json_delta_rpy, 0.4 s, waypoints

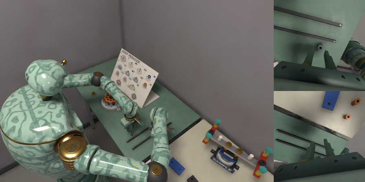R 468 -281 115, 0 0 -100, -81 -59 0, 30. L 404 -119 63, 0 1 -100, -100 0 0, 33. Base. Camera 81 -624 1002, 42 57 -71, 80 -60 0

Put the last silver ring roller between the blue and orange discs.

{"right": {"position": {"x": 0.1, "y": 0.1, "z": 0.0}}, "left": {"position": {"x": -2.2, "y": -0.8, "z": -33.4}, "rotation": {"roll": -0.1, "pitch": 0.0, "yaw": 0.0}}}
